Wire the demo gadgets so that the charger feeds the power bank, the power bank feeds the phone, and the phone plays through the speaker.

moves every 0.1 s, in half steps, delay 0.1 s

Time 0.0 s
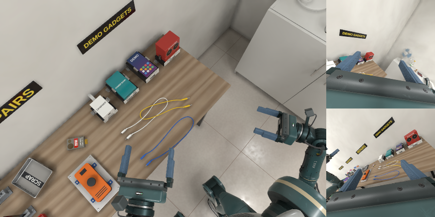C570 R580695311407509536536543582110e642752248 L487646275511506599597478491110e448706196

hold
B502498501
B506494502
B511489504
B517483505
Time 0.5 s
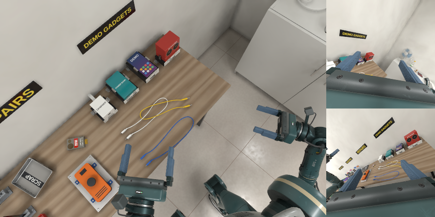C570 R580695313407509536536543583110e642752249 L487646277511506599597478491110e449706197

B522478507
B527473509
B531469511
B534466511
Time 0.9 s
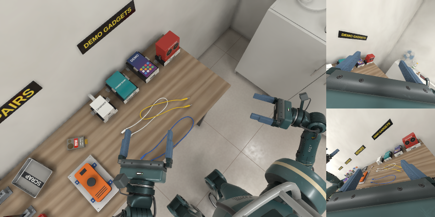C570 R578695324406509534535543583110e641752263 L486646286509506599597478493110e449706207

B535464511
B537463512
B537463513
B536464512
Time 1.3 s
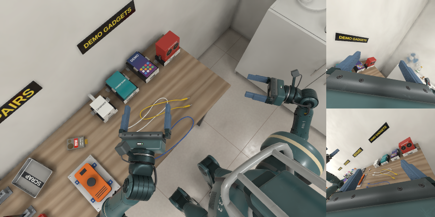C570 R575695345405509531532543584110e640752286 L485646305505506600597478496110e450706224

B534466512
B531469511
B528472510
B524476508
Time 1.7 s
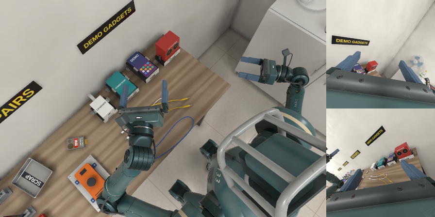C570 R571695368404509527528543585110e638752309 L482646324502506600597478500110e451706240

B519481506
B514486504
B508492502
hold
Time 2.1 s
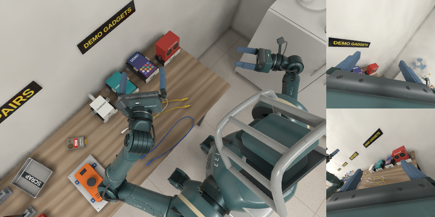C570 R569695379404509525527544586110e637752323 L480646333500506600597478501110e451706250

hold
hold
hold
hold
hold
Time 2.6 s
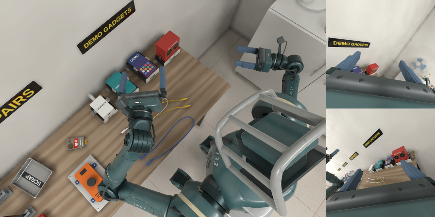C570 R569695379404509526527543586110e637752323 L480646333500506600597478501110e451706251

R484502512500500500460 L495518496499502502460
R463506524498498499460 L488538492497504503460
R434512533497492495460 L478566483492510506460
R409518531495488490460 L472586478484516510460
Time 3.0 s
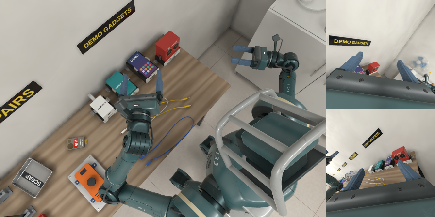C570 R564696382404510524526544586090e637751326 L479651332502508600598479500093e451709248

R388524516492482485460 L468602472478524516460
R378530497492478482460 L465610470474530517460
R378532475490476481460 L464616466473532519460
R381532460490476481468 L464616466472532520460e514526438
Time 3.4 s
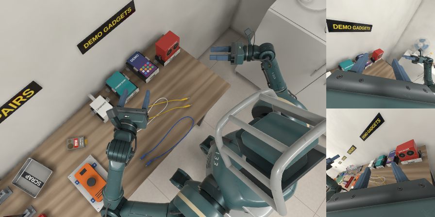C570 R540702384403521510519546587054e636745344 L472673326517525595598489485063e452718231

R387532446490476481500e448470580 L464612466472532520500
R387532438490476481500e427480571 L462614464472532520500
R392532429490476481500e412488558 L461614463473532519500
R394532423490476481500e398494543 L461616463472532520500
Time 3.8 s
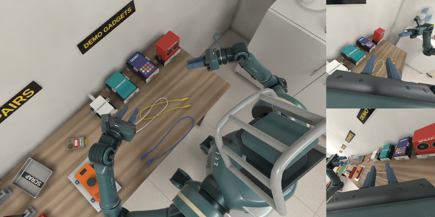C570 R516709373407535492511550586027e625739361 L464697319533546582593498464028e454722220

R400532420490476481500e390500528 L462614464473532522500
R402530417489476482500e385502516 L464614466473532522500
R405530411489476482500e384502505 L464616466472530520500
R406530410490476481500e382498495 L465616467472530520500
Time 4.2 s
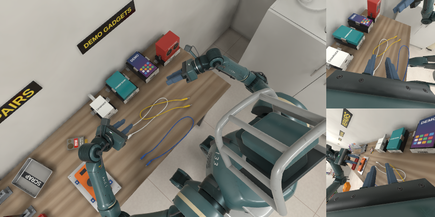C570 R496716357415545474504556583027e603738368 L456721312541566563583502444027e455722216

R409530407490476481500 L470608471476528519500
R412530409490476481500 L477600477481524515500
R419528413490478484500 L485586487485514511500
R428524421492482488500 L494572495492508506500
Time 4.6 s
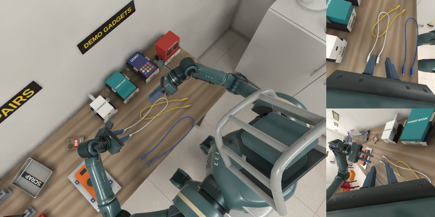C570 R477723339428554457499561579027e580737366 L450743306542580543571500429027e455723217

R440520434494488492500 L500550500
R453514451498494496500 L503534503
R467510465498496499500 L502518504
R477506477 L502506501
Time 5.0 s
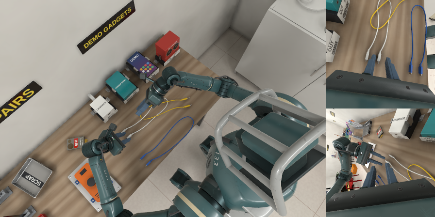C570 R465727327434556450496564577027e565735361 L450753306542581540569500428027e457726217

R488502489500500500500
R497500497
hold
hold
hold
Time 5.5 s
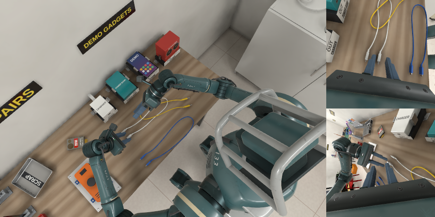C570 R463727325435556450496564577027e563735359 L450753306542581540569500428027e457726217

L497504500
L497510500
L497512500
L497512500
L497512500
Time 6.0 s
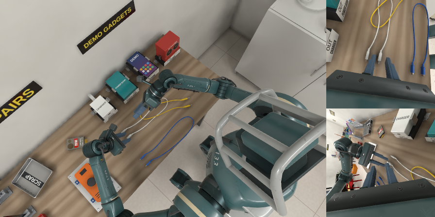C570 R463727325435556450496564577027e563735359 L450755306542581540569500428027e457726217

L497512500
L500510500
L500510500
L500512500
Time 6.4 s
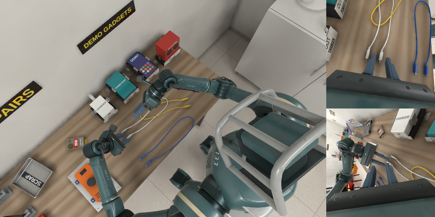C570 R463727325435556450496564577027e563735359 L449757306542581540569500428027e458727217

L500512500
L500510500
L500508500
L500508500
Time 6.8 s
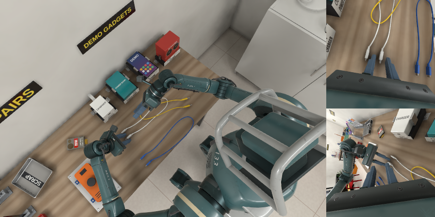C570 R463727325435556450496564577027e563735359 L449759306542581540569500428027e458728217

L500508500
L500506500
L500506500
L500508500
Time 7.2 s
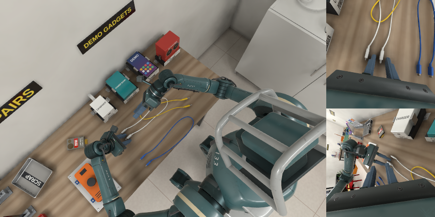C570 R463727325435556450496564577027e563735359 L449761306542581540569500428027e458728217

L500500500
hold
hold
hold
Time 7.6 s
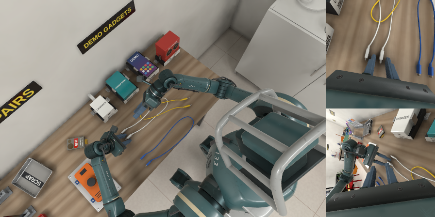C570 R463727325435556450496564577027e563735359 L449761306542581540569500428027e458728217

hold
hold
hold
L500500500500498500473
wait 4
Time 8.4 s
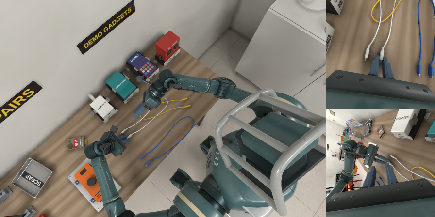C570 R463727325435556450496564577027e563735359 L449761306541581541570500429009e459728217

hold
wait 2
L500478500502502501500
L500456503506506502500
L499450507519516509500
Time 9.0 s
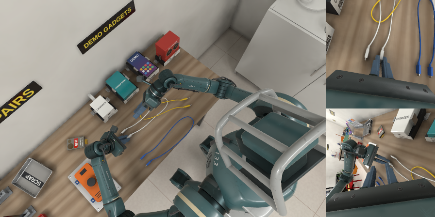C570 R463727325435556450496564577027e563735359 L449759306542581541570500428008e458727217

L498460511533528513500
L497464516541534517500
L497466519542536519500
L496468520542536519500
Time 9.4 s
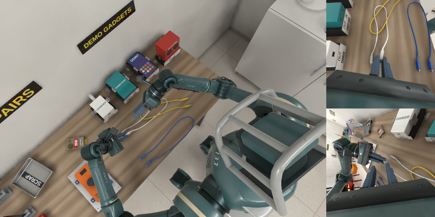C570 R463727325435556450496564577027e563735359 L449750308542576550555522420008e458726215

R498502499500500500503 L497470521544536517500
R491508492 L497470521544536517500
R480516483 L497468521542534519500
R474522478 L496470520539532516500
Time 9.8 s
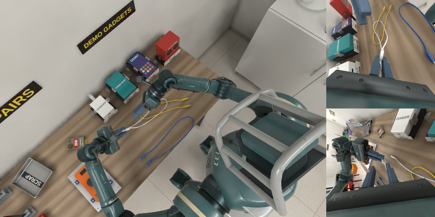C570 R462728324435556450496564577030e562735359 L448743313547564560529553420008e459728217

R474522478 L495472517536530516500
R479520482 L498476514528524511500
R484512488 L499478513517514507500
R492506493 L499486507509506505500
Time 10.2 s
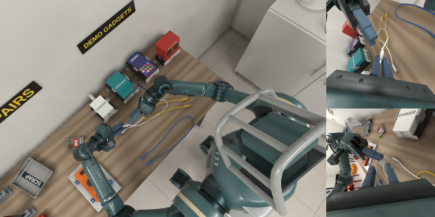C570 R458732320435556449496564577030e559735355 L448738316553555564508572432008e459729221

R497502497
hold
hold
hold
R493510496498502499500
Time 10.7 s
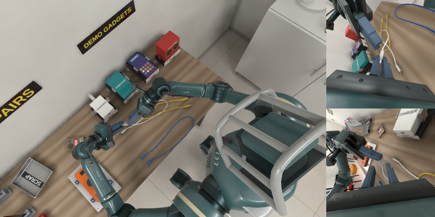C570 R456733319435556450496564577030e559735355 L447736317554553565503576436008e458729222

R485520490
R481524486500502497500
R484518488
R491508492
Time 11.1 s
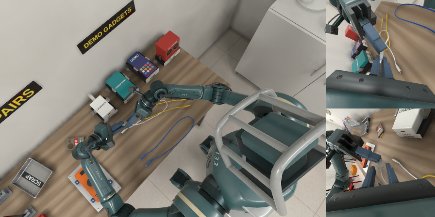C570 R454736318435557450498565576030e557736353 L447736317554553565503576435008e458729222

hold
R500500500
R500500500500500500470
hold
hold
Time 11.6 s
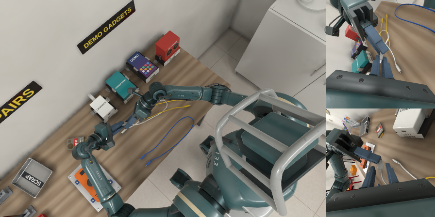C570 R453738317435557450498564576029e556736352 L447736317554553565503576435008e458729222

hold
hold
hold
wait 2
L499500502500500500519
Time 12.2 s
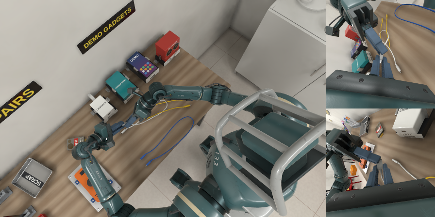C570 R453738317435557450498564576015e556736352 L447736317554553565503576435008e458729222

hold
hold
hold
hold
hold
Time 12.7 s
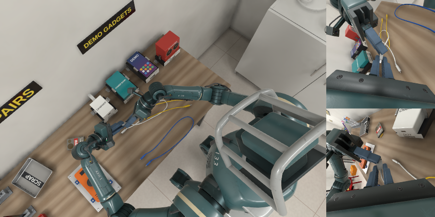C570 R452737317435557450498565576015e556736352 L447736317554553565503576435013e458729222

hold
hold
L495496493
L486486482
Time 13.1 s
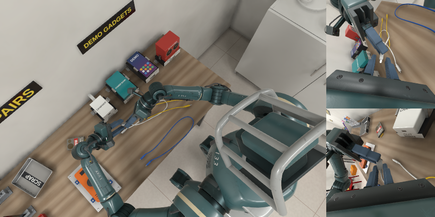C570 R453737317435557450498565576015e556736352 L447736317554553565503576435027e458729222

R500500506503504500500 L467482471500498500500
R504502511508510497500 L448484462496494502500
R498510511518520495500 L433496465492488503500
R485522508528530490500 L423514475490486505500
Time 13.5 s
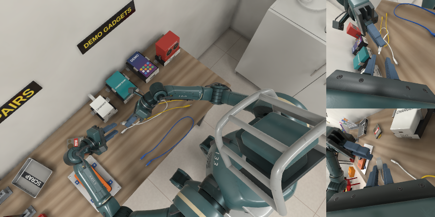C570 R453738318433560456503561579015e557736353 L439733311552555566504575434027e457726220

R475530504535536488500 L427528486492486506500
R473532506537540488500 L438528491493486505500
R473530506537540488500 L453522493495490503500
R473528506537540488500e449462474 L466514494496494502500
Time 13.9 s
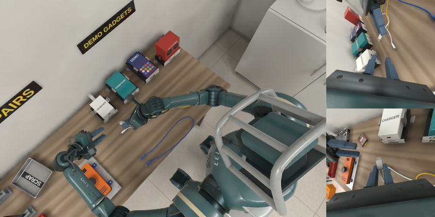C570 R448744319432572490529539587015e551733349 L425738308544560567509572431027e454722220

R472528507537540488500e441442480 L479508497
R474526512537540488500e436434473 L491504498
R474520514533538489500e438434462 L498502499
R471516517529532491500e443434453
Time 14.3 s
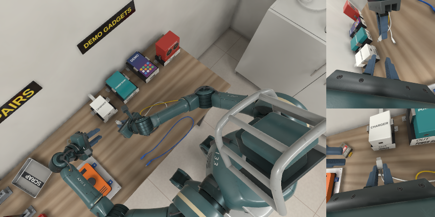C570 R443749321440576524553516583015e539723344 L421739307542561567510571430027e454721222

R472510520521522494500e458444460
R476504521510510498500e474464478
R484502515e490482494
R492500506498500499500
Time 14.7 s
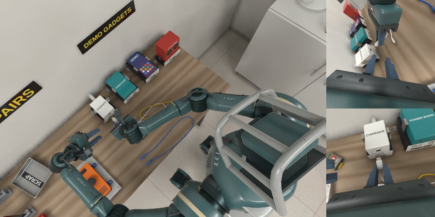C570 R437751326449573546567501574015e531712336 L421739307542561567510571430027e454721222

hold
R500498500500500500500
hold
R500500503
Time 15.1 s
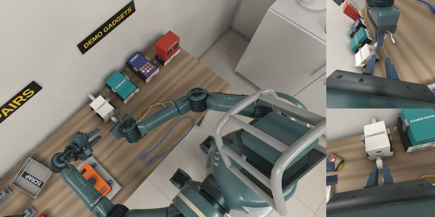C570 R436751326449573545567501574015e530711336 L421739307542561567510571430027e454721222

R496502505
R493504508e497490503
R493502508e496486505
R495502509e496484505
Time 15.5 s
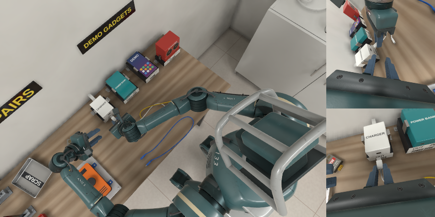C570 R436752327449573545567501574015e530710336 L421739307542561567510571430027e454721222

R495500509e496484505
R495500509e496484505
R493502508e497490500
R493500508e496490499
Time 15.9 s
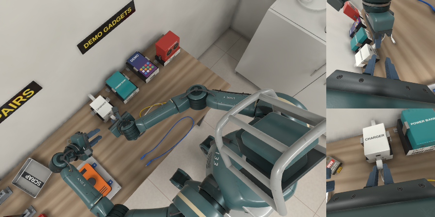C570 R434752329449573545567500574015e529707337 L421739307542561567510571430027e454721222

R493500505e497492497
R493500508e496488499
R492500506e493484496
R491500508
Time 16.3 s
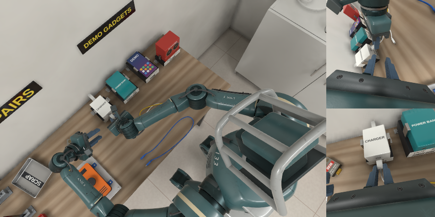C570 R433752330449574545567501574015e528705337 L421739307542561567510571430027e454721222

R489500509
R488500511
R485500514
R484500515
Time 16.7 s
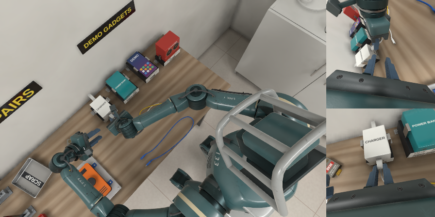C570 R432752330450574545568500574015e528703336 L422739307542561567509571430027e454721222

R481500518
R479500521
R477500523
R480500520
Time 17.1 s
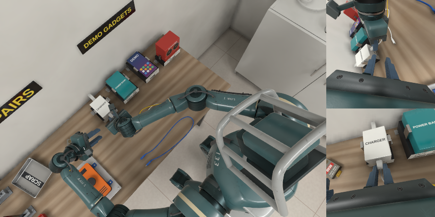C570 R431752331451575545568500574015e527703334 L422739307542561567509571430027e454721222

R476500524
R496504502500500500500
R497502503502498501500
hold
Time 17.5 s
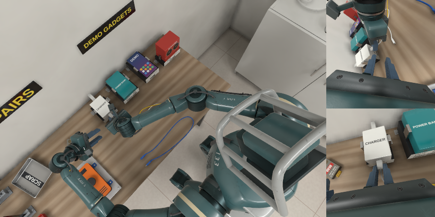C570 R431752331451575545568500573015e527703334 L421739307542561567510571430027e454721222

hold
hold
hold
R500500503502498504500
R502500501
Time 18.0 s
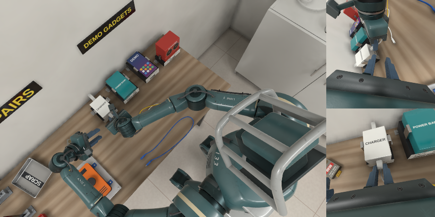C570 R431752331451575545568500574015e527703335 L421739307542561567509571430027e454721222

R503500500
hold
hold
R503500500500500500513
hold
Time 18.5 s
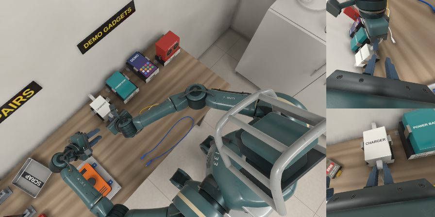C570 R431752331449573545567501574015e528703336 L421739307542561567510571430027e454721222

hold
hold
R500496497 L502502501498498499500
R507482492 L514508505490492494500
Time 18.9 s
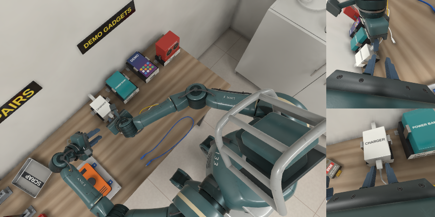C570 R432752331449573545567501574028e528703336 L421739307542561567510571430027e454721222

R515464486 L530516508479484487500
R529450485492490503500 L540518512469474481500
R542442486482478505500 L543518511462468477500
R552448498472468507500 L545518513457466473500
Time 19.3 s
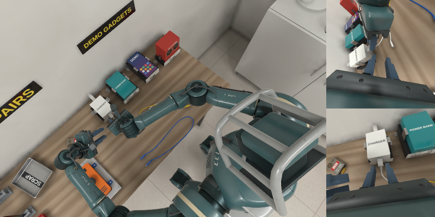C570 R435746329447574542565503576028e529701342 L426742308540566563523559423027e454722220

R559458506466462508500 L545518513457464473500
R563470516465460509500 L543520511457466473500
R569476521464460511500 L542522510459466474500
R572480524464460511500 L537530509460468476500
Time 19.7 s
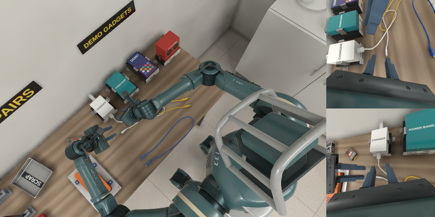C570 R447736329436576511544524587028e544702364 L436746311540576551552527419027e454722222

R571480525464458511500 L529536507467472479500
R571480525462458510500 L519538506479482487500
R571480525465460509500 L509534505
R562480523471466509500 L503522503498500499500
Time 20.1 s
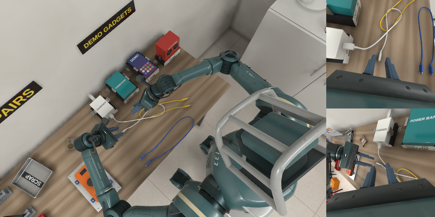C570 R462732334433569473515549586028e566708379 L442753313542581541569501427027e454723226

R554480521476474509500
R541484514485484505500
R529488509
R514494505497498500500
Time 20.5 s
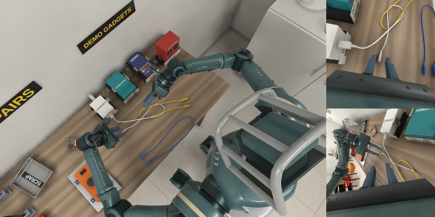C570 R473728338436559451497562578028e580711383 L442756313543581540569500427027e455724226

hold
hold
hold
L498510499
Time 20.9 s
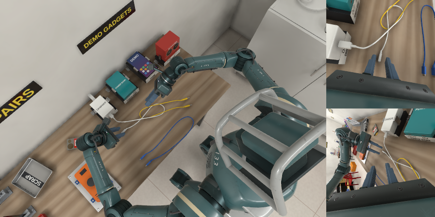C570 R476727339437558448496564577028e581711383 L442755313543581540569500427027e455724226

L497522497
L498528499
L499522502
L500514500
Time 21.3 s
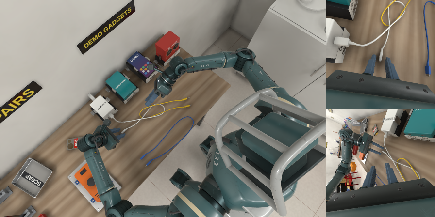C570 R476727339437558448496564577028e581711383 L442759313543581540569500427027e455725226

hold
hold
L500500500500500500473
hold
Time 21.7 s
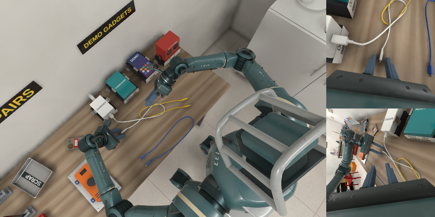C570 R476727339437558448496564577028e581711383 L442761313543581541569500427027e456725226

hold
hold
hold
hold
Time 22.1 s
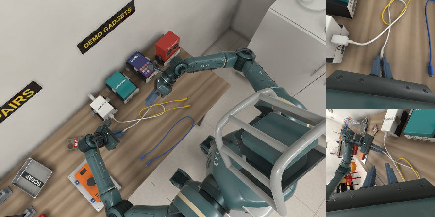C570 R476727339437558448496564577028e581711383 L442761313543581541569500427006e456725226

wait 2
L500476500502500501500
L500454503506504502500
L506444511520516507500
L517448520535528515500
